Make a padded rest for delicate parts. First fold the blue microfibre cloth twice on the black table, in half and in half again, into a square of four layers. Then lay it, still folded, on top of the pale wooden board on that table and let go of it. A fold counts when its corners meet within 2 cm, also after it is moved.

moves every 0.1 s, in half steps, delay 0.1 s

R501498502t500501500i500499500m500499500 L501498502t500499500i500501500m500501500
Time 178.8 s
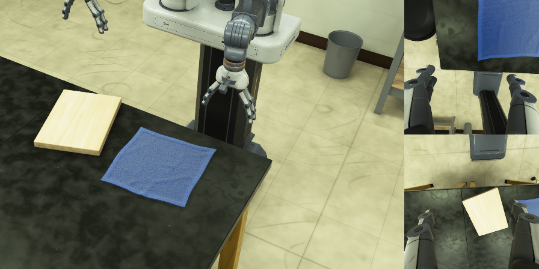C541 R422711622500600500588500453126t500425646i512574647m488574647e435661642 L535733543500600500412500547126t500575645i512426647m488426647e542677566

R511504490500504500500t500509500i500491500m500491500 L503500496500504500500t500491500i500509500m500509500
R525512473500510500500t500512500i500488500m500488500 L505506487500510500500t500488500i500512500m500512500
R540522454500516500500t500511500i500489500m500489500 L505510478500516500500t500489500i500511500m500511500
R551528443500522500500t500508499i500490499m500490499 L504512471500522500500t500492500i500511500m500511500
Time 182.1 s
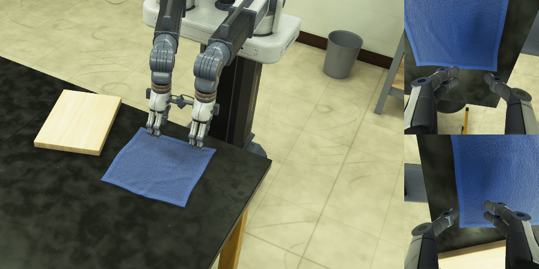C541 R487763556499600499464498407044t500469646i512530647m488530647e488703583 L517753534499600498536502593045t500532646i512469646m488469646e526694558

hold
hold
R504516500
R509536500
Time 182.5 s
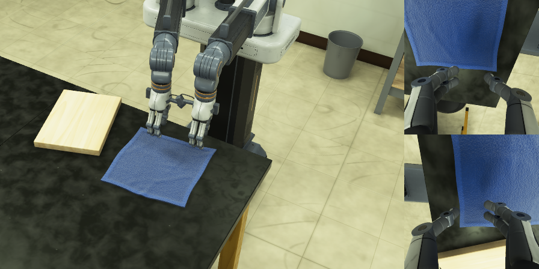C541 R487763556499600499464498407044t500469646i512530647m488530647e488703583 L516753534499600498536502593045t500532646i512469646m488469646e526694559

R509546500
R507544501
R504536503
R501526502
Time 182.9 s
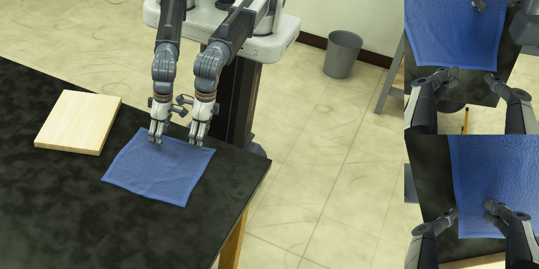C541 R489773556499600499464499407044t500469646i512530647m488530647e490710583 L516753534499600498536502593045t500532646i512469646m488469646e526694559

R501510502
R501504502
L501498502
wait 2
R499502521
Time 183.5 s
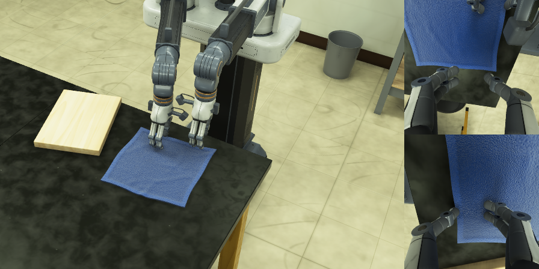C541 R489775556499600498464498407044t500469646i512530646m488530646e490713583 L517753534499600498536502593045t500532646i512469646m488469646e526694559

R497502537i500501501
R496502553m500501500
R496504557t500499500
R496504557
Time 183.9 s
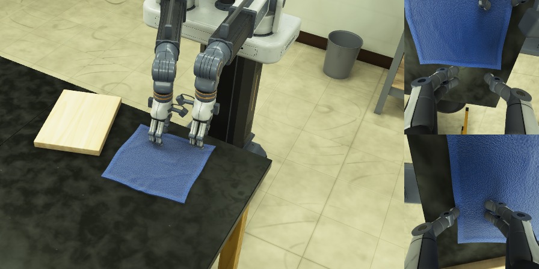C541 R488775561499600498464498407045t500469645i512531647m488531647e489713589 L517753534499600498536502593045t500532646i512469646m488469646e526694559

R494500549
R490480525t500498500i500499500
R479458499m500499500 L499498503
R457442469499500498500t500499500 L497502504
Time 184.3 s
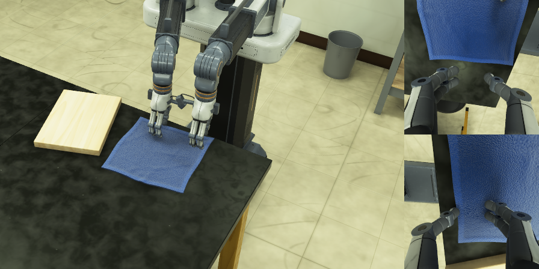C541 R487774570499600498464498407046t500469645i512531647m488532646e489712597 L517753534499600498536502593045t500532646i512469646m488469646e526694559

R434440449 L492508506
R419452436498500496500t500501500 L484520508
R417466435498500496500 L476530511
R434486449496500497500 L467546515
